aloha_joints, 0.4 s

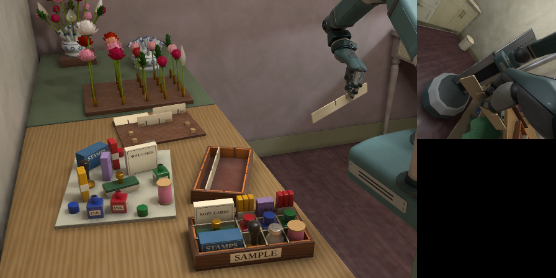R joints 10 49 74 104 164, 503 -83 129, -17 20 -97, -99 -5 16, 0, tips 15 41 124, 16 54 125, 7 45 63. Torso joints 618. Base. Camera -615 791 637, 85 -30 -44, -35 -94 -2
[0.172, 0.853, 1.294, 1.823, 2.864, 0.00, 0.015, 0.041, 0.124, 0.016, 0.054, 0.125, 0.007, 0.045, 0.063, 0.618, 0.000, 0.000, 0.000]

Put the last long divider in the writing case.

[0.171, 0.852, 1.295, 1.823, 2.865, 0.00, 0.015, 0.048, 0.122, 0.018, 0.045, 0.121, 0.007, 0.045, 0.063, 0.618, 0.000, 0.000, 0.181]
